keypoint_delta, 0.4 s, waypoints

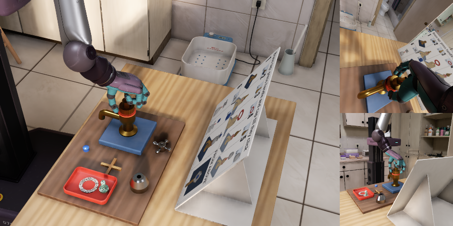R -100 818 913, 1 100 -2, 90 0 44, 50, tips 15 15 124, 24 79 126, 6 79 125, -10 40 66, -21 39 60. Camera 946, 1 68 73, 100 -2 0

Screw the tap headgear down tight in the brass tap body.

R498501497552500461446500547t500500500i500500500m500500500r500500500l500500500
